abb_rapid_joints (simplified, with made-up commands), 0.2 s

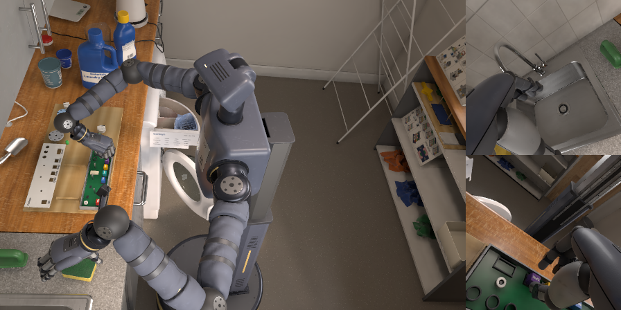R joints 73 38 -91 77 112 -104 -132, 446 -230 60, -10 3 -99, -98 14 11, 10, tips 15 29 124, 15 65 126, 6 44 74, -10 40 66, -22 39 60. L joints 81 72 -42 108 79 -97 29, 489 388 402, 0 0 -100, -100 0 0, 96, tips 15 12 123, 21 -106 124, 4 -106 125, -13 -107 122, -28 -104 102. Torso joints 826. Base. Camera 323 920 1431, -21 -62 -76, -98 17 13
T_ROB_R: MoveAbsJ [73.0,38.4,-91.3,77.1,111.8,-104.4,-131.9], v10, fine, tool0;
T_ROB_R: g_MoveTo 9.9;
T_ROB_R: Set_thumb [15.2,29.2,124.2];
T_ROB_R: Set_index [14.9,64.5,125.8];
T_ROB_R: Set_middle [6.5,43.6,74.2];
T_ROB_R: Set_ring [-9.6,40.1,65.6];
T_ROB_R: Set_little [-21.7,39.0,59.5];
T_ROB_L: MoveAbsJ [81.2,72.3,-41.7,107.7,79.1,-97.5,29.2], v10, fine, tool0;
T_ROB_L: g_MoveTo 96.0;
T_ROB_L: Set_thumb [15.1,12.0,123.1];
T_ROB_L: Set_index [21.1,-105.7,124.2];
T_ROB_L: Set_middle [4.0,-106.2,125.3];
T_ROB_L: Set_ring [-12.5,-106.9,121.5];
T_ROB_L: Set_little [-28.1,-104.4,102.2];
Set_torso [826.0];
Set_base [0.0,0.0,0.0];

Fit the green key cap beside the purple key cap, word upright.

T_ROB_R: MoveAbsJ [72.7,42.1,-89.1,77.9,114.8,-101.8,-124.0], v80, fine, tool0;
T_ROB_R: g_MoveTo 10.1;
T_ROB_R: Set_thumb [15.0,29.0,124.3];
T_ROB_R: Set_index [14.6,64.7,125.7];
T_ROB_R: Set_middle [6.4,43.5,73.6];
T_ROB_R: Set_ring [-9.6,40.1,65.7];
T_ROB_R: Set_little [-21.5,39.0,59.6];
T_ROB_L: MoveAbsJ [81.3,72.1,-41.7,107.8,79.0,-97.6,29.3], v10, fine, tool0;
